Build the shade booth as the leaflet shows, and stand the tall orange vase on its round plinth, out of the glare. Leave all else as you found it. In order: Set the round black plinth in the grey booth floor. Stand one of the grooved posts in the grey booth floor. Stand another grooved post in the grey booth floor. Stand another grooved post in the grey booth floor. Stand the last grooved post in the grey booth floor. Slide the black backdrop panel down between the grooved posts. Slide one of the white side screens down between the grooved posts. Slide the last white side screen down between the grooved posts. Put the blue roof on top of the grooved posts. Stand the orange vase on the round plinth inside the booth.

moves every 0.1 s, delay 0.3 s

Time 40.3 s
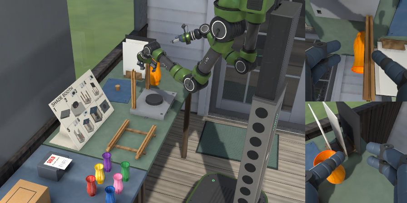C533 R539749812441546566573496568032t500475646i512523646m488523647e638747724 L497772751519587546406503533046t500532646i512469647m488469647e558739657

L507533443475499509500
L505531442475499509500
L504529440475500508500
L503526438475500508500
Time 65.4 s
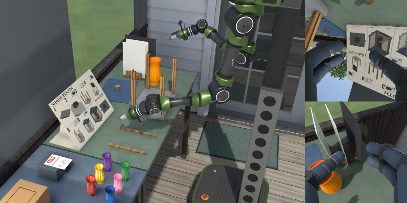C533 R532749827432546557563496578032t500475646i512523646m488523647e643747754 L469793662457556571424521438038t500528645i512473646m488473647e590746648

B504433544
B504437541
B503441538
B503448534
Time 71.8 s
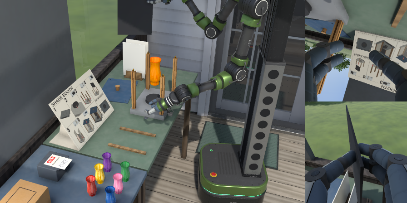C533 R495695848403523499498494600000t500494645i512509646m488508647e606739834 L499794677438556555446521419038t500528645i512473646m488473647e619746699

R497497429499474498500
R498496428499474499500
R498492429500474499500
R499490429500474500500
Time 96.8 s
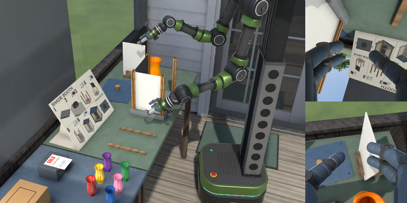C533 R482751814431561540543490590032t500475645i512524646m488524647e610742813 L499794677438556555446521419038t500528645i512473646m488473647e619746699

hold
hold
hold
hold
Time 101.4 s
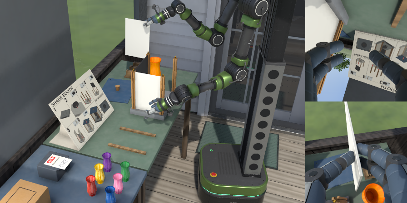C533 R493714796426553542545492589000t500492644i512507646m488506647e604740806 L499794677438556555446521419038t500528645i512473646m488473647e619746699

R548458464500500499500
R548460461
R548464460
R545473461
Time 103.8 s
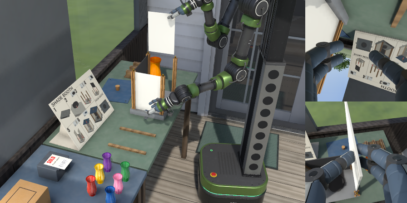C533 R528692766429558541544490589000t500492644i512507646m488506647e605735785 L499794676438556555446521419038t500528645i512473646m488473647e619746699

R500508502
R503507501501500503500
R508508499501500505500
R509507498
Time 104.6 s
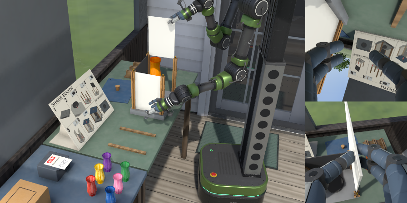C533 R528699766428556542544490589000t500492644i512507646m488506647e611739790 L499794676438556555446521419038t500528645i512473646m488473647e619746699

hold
hold
hold
R503499502
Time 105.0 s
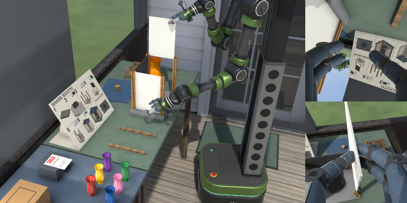C533 R529700766428555542544491589000t500492644i512507646m488506647e612740790 L499794676438556555446521419038t500528645i512473646m488473647e619746699

hold
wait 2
R502510501
R502522501
R502535501
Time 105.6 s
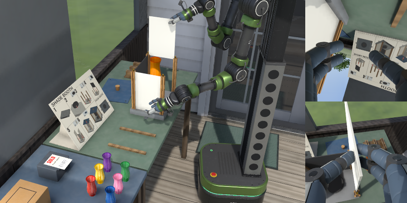C533 R529700766428555542544491589000t500492644i512507646m488506647e612740790 L499794676438556555446521419038t500528645i512473646m488473647e619746699

R502544501
R502552501500499500500
R502558501
R502562501
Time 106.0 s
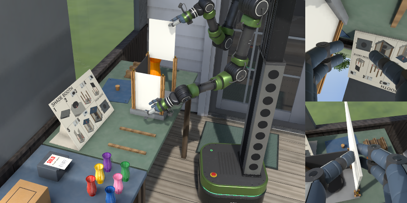C533 R529705766428555542544491589000t500492644i512507646m488506647e616742794 L499794676438556555446521419038t500528645i512473646m488473647e619746699

R502564501
R502565501
R502566501
R502566501
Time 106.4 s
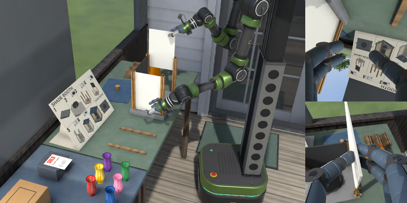C533 R529722766427555541544491589000t500492644i512507646m488506647e626745803 L499794676438556555446521419038t500528645i512473646m488473647e619746699

R502564502
R502558502
R502550501
R502538501t500522488
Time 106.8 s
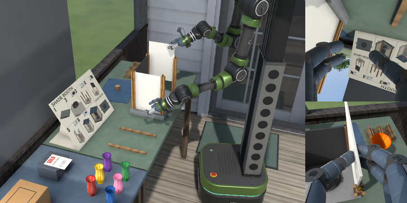C533 R529742766427555541544491589000t500492644i512507646m488506647e635747812 L499794676438556555446521419038t500528645i512473646m488473647e619746699

R502528501
R502516501
hold
hold
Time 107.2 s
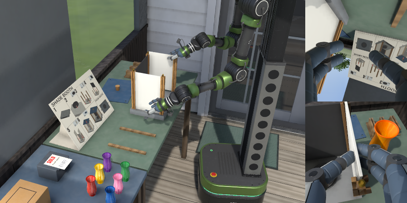C533 R530759766427555541544491589000t500492644i512507646m488506647e639747816 L499794677438556555446521419038t500528645i512473646m488473647e619746699

hold
hold
Rt500517491i500485492m500484492
R501501501t500506498i500495498m500494498
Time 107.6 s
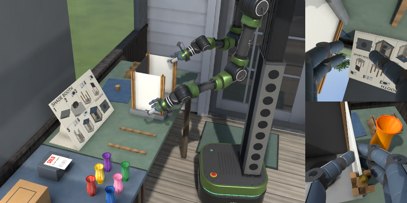C533 R530763766427555541544491590000t500492644i512507646m488506647e640747817 L499794677438556555446521419038t500528645i512473646m488473647e619746699

R501500501t500499500i500501500m500501500
R501498501t500498500i500502500m500502500
R502490501t500497500i500503500m500503500
R501479501t500496500i500504500m500504500
R499469505501500499500t500487500i500512500m500514500
R496463511i500513500m500514499
R490464525503500497500t500491500
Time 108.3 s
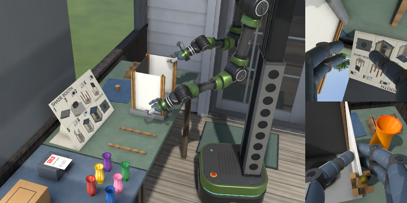C533 R530762766427555541543491590003t500489645i512509646m488509647e640747817 L499794676438556555446521419038t500528645i512473646m488473647e619746699

R485466537505500496500m500505500
R482469545506500494500
R482470545506499494500t500499500
R485475538505499495500i500501500
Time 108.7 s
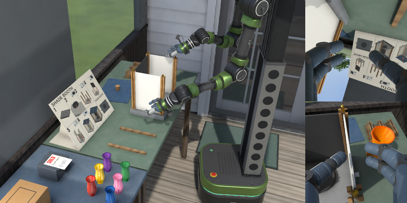C533 R528751770428556542543488589029t500476645i512522646m488522646e638747815 L499794676438556555446521419038t500528645i512473646m488473647e619746699

R489481529
R494488518
hold
R500497504
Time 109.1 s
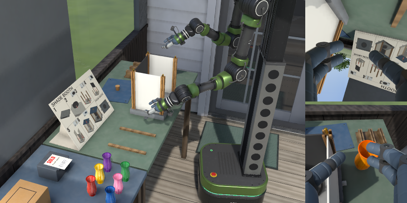C533 R522743783431557545541480589031t500475645i512524646m488524647e634747813 L499794677438556555446521419038t500528645i512473646m488473647e619746699

hold
hold
hold
hold
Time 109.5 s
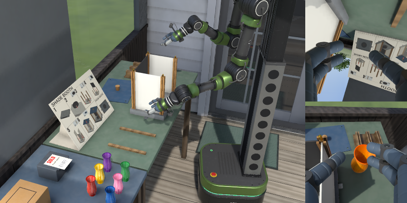C533 R521741786432557545541479589031t500475645i512524646m488524647e633747812 L499794676438556555446521419038t500528645i512473646m488473647e619746699

B501500501
B507500509
B518499525
B531498543
B541498557
B548499565
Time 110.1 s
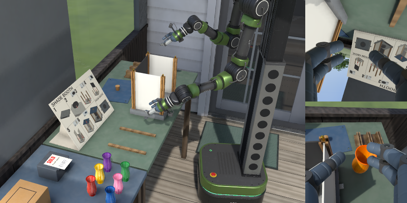C533 R519740784431557544540479589031t500475645i512524646m488524647e631747812 L499793674437555554447521418038t500528645i512473646m488473647e619746699

B550499569
B548499567
B542499560
B533500547
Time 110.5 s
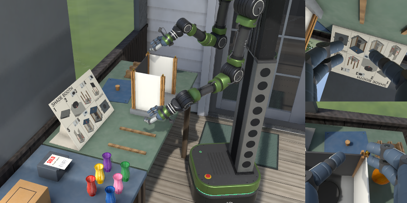C533 R499741763425557532524479595031t500475645i512524646m488524647e608747809 L497793651429556543462521410038t500528645i512473646m488473647e613746695

B521500530
B508500513
R503498503500500500500
hold
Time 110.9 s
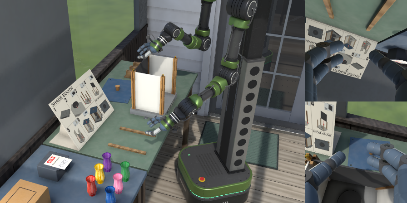C533 R483741738421558520509479597031t500475645i512524646m488524647e583747802 L500794628423556532476521405038t500528645i512473646m488473647e607746691

hold
R498501500
hold
hold
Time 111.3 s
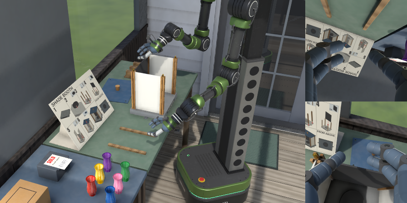C533 R484740737420557519508479597031t500475645i512524646m488524647e580747800 L502793627423555531477521405038t500528645i512473646m488473647e607746690

hold
hold
hold
hold
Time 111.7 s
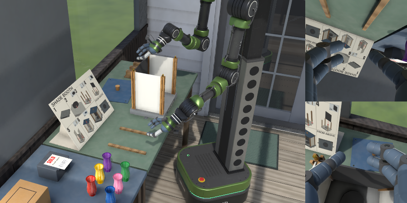C533 R483741737421558519508479597031t500475645i512524646m488524647e579747800 L501794626423556531477521405038t500528645i512473646m488473647e606746689

hold
hold
R494506507499500498500t500494500i500506500m500506500
R487512515499499495500
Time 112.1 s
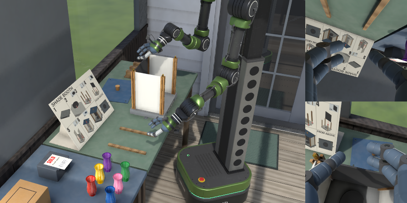C533 R484741737420557519508479597031t500475645i512524646m488524647e579747800 L501793627423556531477521405038t500528645i512473646m488473647e606746690

R478522525498498491500
R470529533497498488500
R465536538496498486500
R463541540496497485500
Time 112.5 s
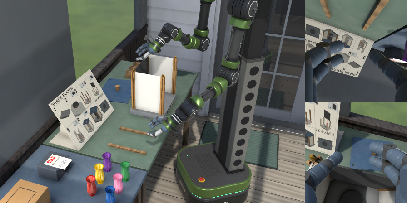C533 R481743739422560518507479598041t500470645i512529646m488528647e579747800 L501794627423556531477521405038t500528645i512473646m488473647e606746690

R465545540496497485500
R468548539496497485500
R471552538496496486500
R474554537496496486500
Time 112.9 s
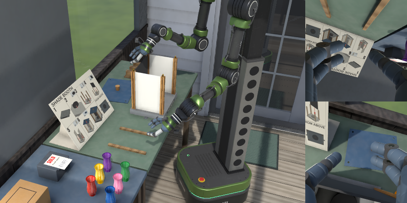C533 R471754750431571514501482598043t500469645i512530646m488529647e577747801 L501794627423556531477521405038t500528645i512473646m488473647e606746690

R477556537496496487500
R479557537497496487500
R481557537497496488500
R483557537497496488500
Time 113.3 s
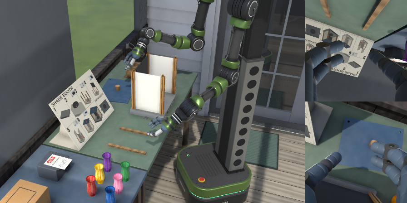C533 R462769760441581509496486599043t500469645i512530646m488530647e572746801 L501794627423556531477521405038t500528645i512473646m488473647e606746690

R484557538497496489500
R485557538497496490500
R485556535498496491500
R485553530498497492500
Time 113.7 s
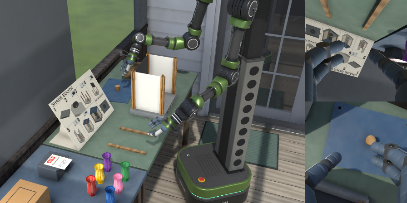C533 R455789772454589503489490599043t500469645i512530646m488530647e565745802 L501794627423556531477521405038t500528645i512473646m488473647e606746690

R487545521
R490534513499498496500
R494521507
hold
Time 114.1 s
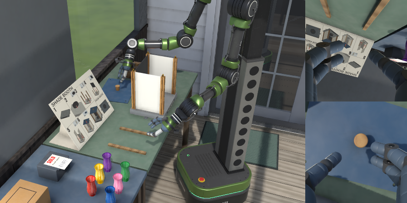C533 R450807782463593499484494599043t500469645i512530646m488530647e555742804 L501794627423556531477521405038t500528645i512473646m488473647e606746690

hold
hold
hold
hold
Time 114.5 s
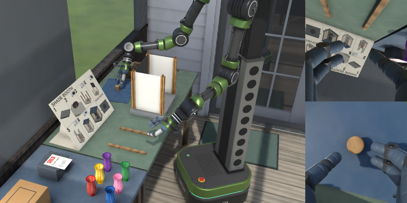C533 R448814785466594498482495598043t500469645i512530646m488530647e548740805 L501794627423556531477521405038t500528645i512473646m488473647e606746690

hold
hold
R501499499
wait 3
R498508499
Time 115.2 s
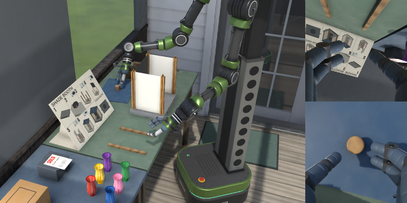C533 R448814785466594498482495598043t500469645i512530646m488530647e548740805 L501794627423556531477521405038t500528645i512473646m488473647e606746690

R495517499
R492524499
R491525500
R493522500
R495516500
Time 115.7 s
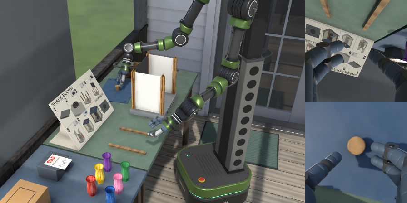C533 R447816784466594498482495598043t500469645i512530646m488530647e547739805 L501794627423556531477521405038t500528645i512473646m488473647e606746690

R498509500
R500504501
hold
hold
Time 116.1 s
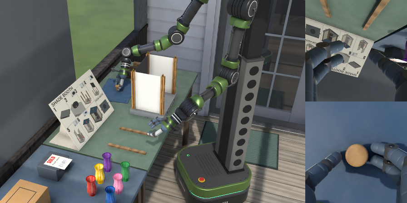C533 R444824784466594498482495598043t500469645i512530646m488530647e540736804 L501794627423556531477521405038t500528645i512473646m488473647e606746690

Rm500501500
hold
Rt500504500i500496500m500496500
Rt500511500i500488500m500488500
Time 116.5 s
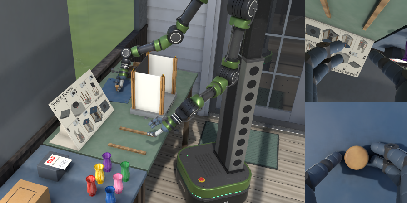C533 R444825784466594498482495598043t500469645i512530646m488529646e539736804 L501794627423556531477521405038t500528645i512473646m488473647e606746690

Rt500511500
Rt500503499i500498499m500497499
R501500500t500511496i500492497m500491497
Rt500519492i500486495m500485495
Rt500521492i500484495m500483495
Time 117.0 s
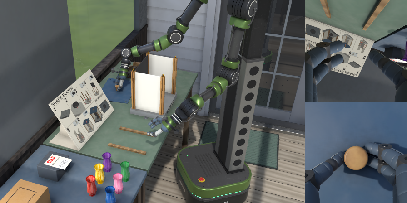C533 R444825784466594499482495598025t500479645i512520646m488520647e539736804 L501794627423556531477521405038t500528645i512473646m488473647e606746690

Rt500514495i500488497m500489497
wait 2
Rt500513495i500489496m500490497
hold
Rt500512496i500490497m500491497
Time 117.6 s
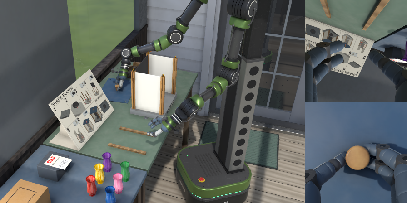C533 R444825784466594499482495598017t500483643i512518645m488516645e539736804 L501794627423556531477521405038t500528645i512473646m488473647e606746690

R501497500t500511496 L502499502
R501487500m500492497 L503501512498500498500
R501473499i500491497 L505503526496500496500
R503454496500501500500 L508505544494501493500
R506439493t500510497m500493498 L511506557492501491500
R509429490500502500500t500512496i500490496m500491497 L515507567491501489500
R511425488t500514495i500488496m500490497 L518508571491501489500
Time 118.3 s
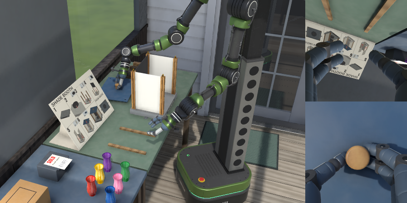C533 R444821784466594499483495598017t500483644i512518646m488517645e541737804 L502794631424558529478519404038t500528645i512473646m488473647e608747692

R512424486500502500500t500515494i500487495m500488496 L523507572491501490500
R512423485500502500500t500515494i500486495m500487496 L527508570491502491500
R512424483500502500500i500487495m500488496 L533507567492502493500
R512424483500502500500 L538506565494502494500
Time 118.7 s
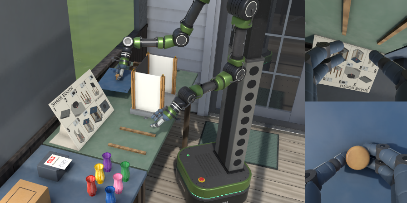C533 R446800781466594499484495599017t500483644i512518646m488517646e548740804 L506797651432569524479513403038t500528645i512473646m488473647e618747701

R513424483t500513495i500488496m500489496 L542505563495503497500
R514424483500502500500m500490496 L543505562496504499500
R516424482t500512495i500489496 L542504563498505501500
R519427481500502500500t500512496 L538503565499507503500
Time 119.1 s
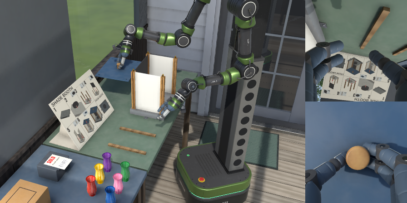C533 R450776776466594500486495599017t500483644i512517646m488516646e551741802 L516800672438576519478507403038t500528645i512473646m488473647e633745706

R527435477500502499500m500490497 L531502568501509505500
R537445474500502499500 L523500570503511508500
R549459469500503499500 L513499573504512510500
R558471466t500511496i500490497m500491497 L505498574505513511500
